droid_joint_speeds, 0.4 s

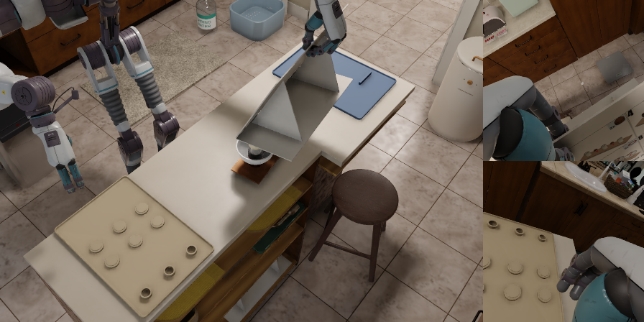R joints 104 85 -80 123 61 -71 58, 619 -449 208, -1 1 -100, 97 -26 -1, 63, tips 21 16 153, 34 99 155, 9 100 155. L joints 130 33 -84 63 89 -105 49, 831 231 467, -43 -14 -89, -84 -29 45, 0, tips 22 -49 153, 30 -66 154, 6 -66 154. Torso joints 491. Camera 1558 -551 1267, -50 38 -78, 60 80 0

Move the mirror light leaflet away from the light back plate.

[0.02, 0.00, 0.01, 0.00, 0.01, -0.01, -0.01, 0.47, 0.000, 0.000, 0.000, 0.000, 0.000, 0.000, 0.000, 0.000, 0.000, 0.16, 0.09, -0.13, 0.53, 0.35, -0.01, 0.47, 1.00, 0.000, 0.000, 0.000, 0.000, 0.000, 0.000, 0.000, 0.000, 0.000, -0.007]
